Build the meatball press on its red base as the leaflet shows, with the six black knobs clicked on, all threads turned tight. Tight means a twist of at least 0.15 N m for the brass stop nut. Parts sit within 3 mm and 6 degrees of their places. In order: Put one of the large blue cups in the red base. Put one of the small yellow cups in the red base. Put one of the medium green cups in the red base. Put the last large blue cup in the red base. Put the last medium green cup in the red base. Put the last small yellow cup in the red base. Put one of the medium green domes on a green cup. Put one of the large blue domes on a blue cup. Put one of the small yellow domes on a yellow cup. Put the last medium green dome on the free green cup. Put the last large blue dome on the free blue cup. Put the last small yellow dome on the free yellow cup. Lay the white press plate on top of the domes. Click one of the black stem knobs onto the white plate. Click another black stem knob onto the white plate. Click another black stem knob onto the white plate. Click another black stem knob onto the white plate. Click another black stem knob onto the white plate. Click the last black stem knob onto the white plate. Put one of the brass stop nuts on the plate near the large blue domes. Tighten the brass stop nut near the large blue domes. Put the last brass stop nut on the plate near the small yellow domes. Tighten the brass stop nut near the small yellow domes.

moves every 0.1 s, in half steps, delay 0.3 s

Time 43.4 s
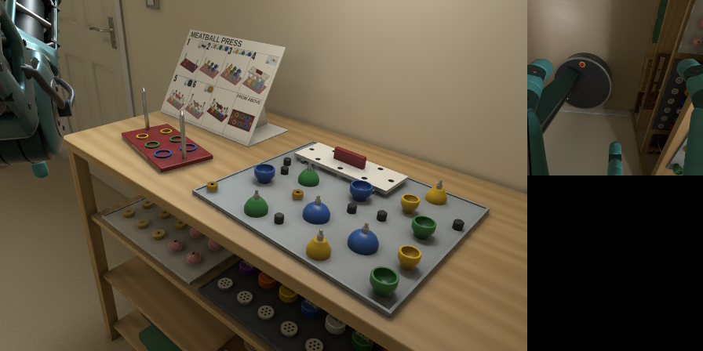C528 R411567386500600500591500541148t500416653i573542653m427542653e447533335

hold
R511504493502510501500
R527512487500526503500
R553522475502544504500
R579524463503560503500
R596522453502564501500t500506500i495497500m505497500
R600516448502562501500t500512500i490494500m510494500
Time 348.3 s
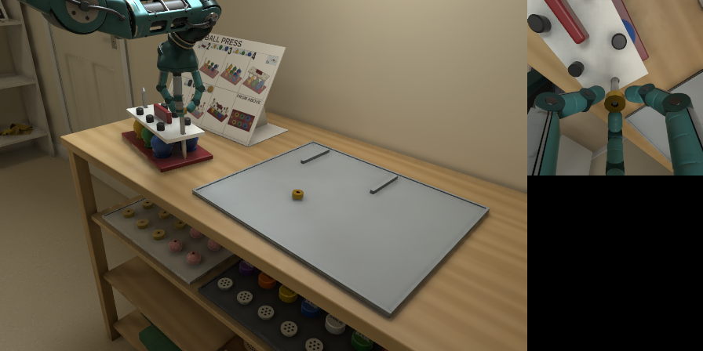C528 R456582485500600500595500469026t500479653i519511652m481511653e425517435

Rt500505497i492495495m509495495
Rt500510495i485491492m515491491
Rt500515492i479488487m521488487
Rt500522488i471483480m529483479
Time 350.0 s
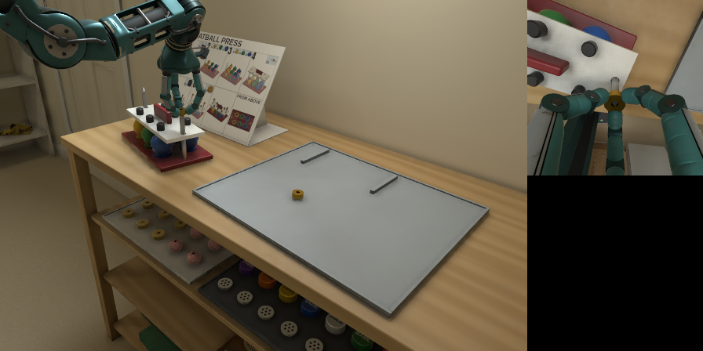C528 R456582485500600500535500406018t500483651i515509652m485509652e414535424

R500498503501566498500
R500498503501564498500t500519490i477486485m524486484
R500498503498542499500t500507497i491494495m510494495
R502498501498518499500t500499500i499500500m499500500
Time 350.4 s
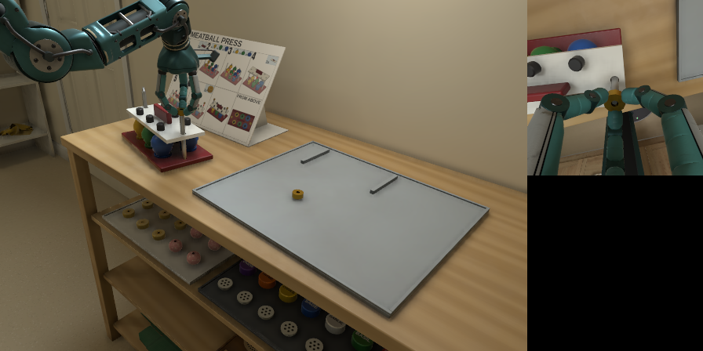C528 R456582485499600500488500401018t500482652i515509652m485509652e408540422

Rt500498500i499500499
Rt500497500i500500499m498501500
Rt500497500i500500499
Rt500495500i503502499m496502499
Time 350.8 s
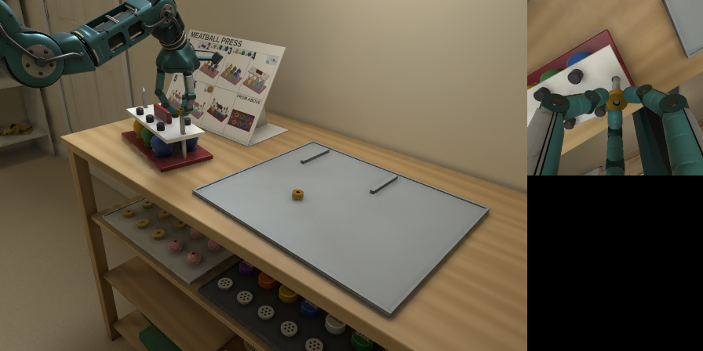C528 R456582486500600500464500407021t500482652i518510653m484509652e406540422

R500502500i504502500m495503500
Rt500497501
Ri502501501
hold
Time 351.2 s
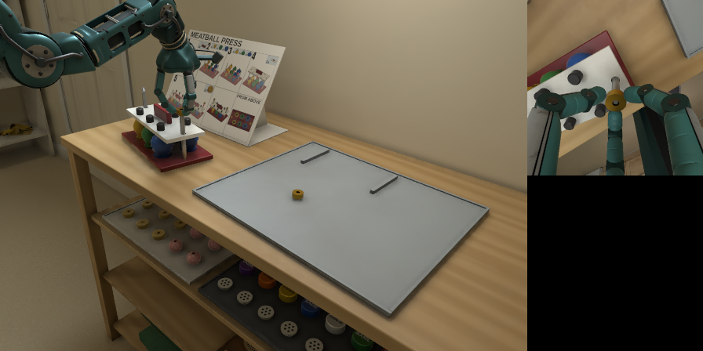C528 R456582485500600500464500407028t500477652i519511651m481511652e406540422

hold
R498500499500468500500
R498500499500440500500t500503500i498499500m502499500
R503500500500452500500t500505500i496498500m504498500
R502500501502480501500t500505500i496497500m504498500
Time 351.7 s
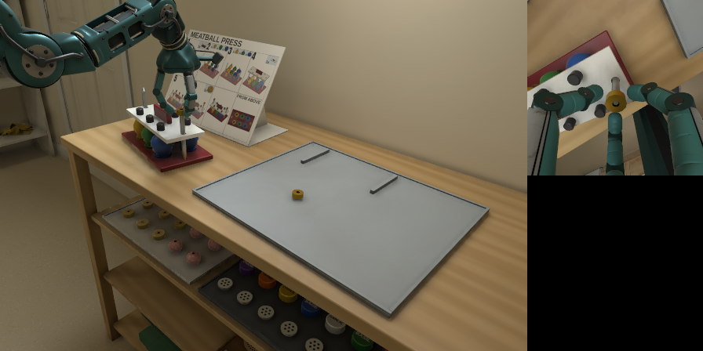C528 R456582485500600500466500406034t500475653i522513652m478513652e407540422

Rt500505500i496497500m504497500
Rt500505500i496497500m504497500
Rt500505500i499500500m505497500
Rt500504498i494496497m506497497
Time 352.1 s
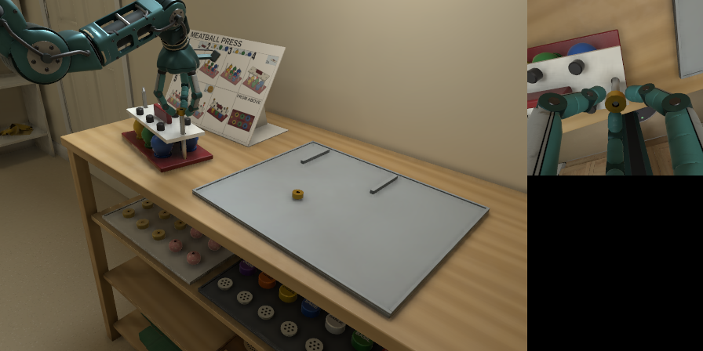C528 R456582485500600500494500400025t500480653i518511653m481511652e409539422

Rt500513493i481489489m517490490
Rt500518490i475486485m523487485
hold
R500498500500504500500i478487486
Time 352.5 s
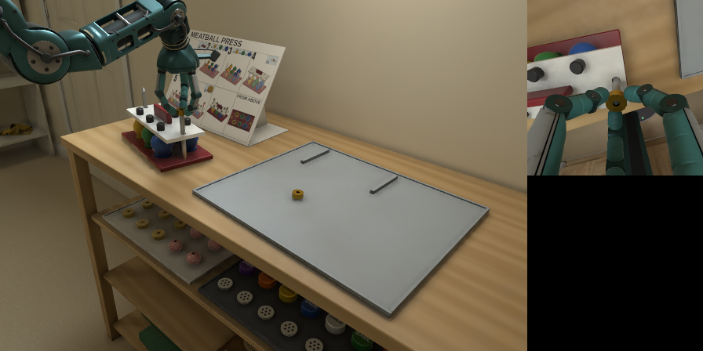C528 R456582485500600500494500400021t500483653i517510653m483510653e409539422

R500498500500516500500
R500498500498532499500
R500498500498540499500t500520489i475486484m524486484
R500498500500538500500t500516492i480488488m520489488
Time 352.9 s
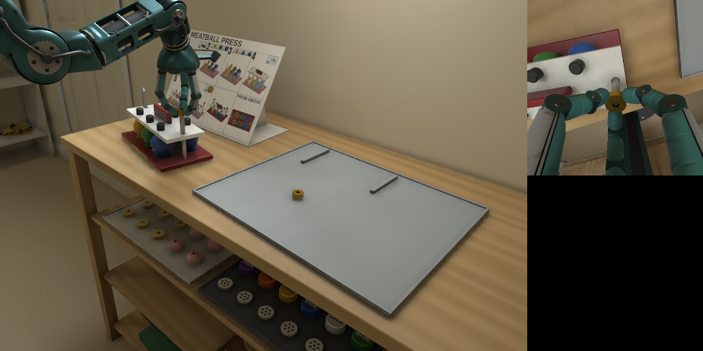C528 R456582485500600500491500400019t500484652i516509652m484509652e409539422

R501498498500524500500t500505498i492496497m507496497
R500498497500510500500t500499501i499500500m499501501
Rt500498500i500500499m498501500
R500500497t500498500i501500499m498501500
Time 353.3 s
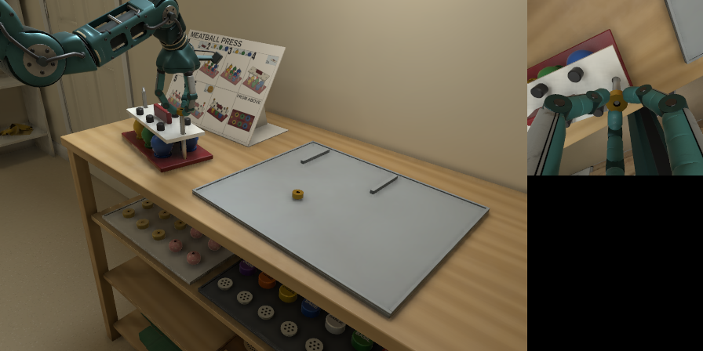C528 R456582486500600500467500406018t500484652i517510652m485509651e406540422

Rt500498499i501501499m498501499
Rt500494499i504503500m495503500
Rt500493499
Rt500495500
